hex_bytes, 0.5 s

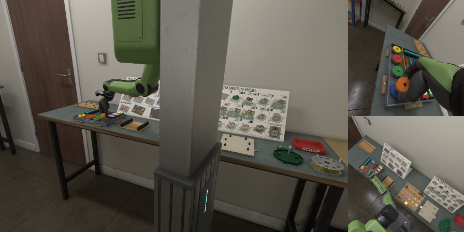R -431 383 1124, 0 100 0, -64 0 77, 40, tips 15 18 124, 24 74 125, 6 73 125, -10 43 55. Base. Camera 455, 1 32 95, 100 -3 0

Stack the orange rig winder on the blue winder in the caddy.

7FD8058D28097FE7E3BBA800800800800800800800800800800800800800800800
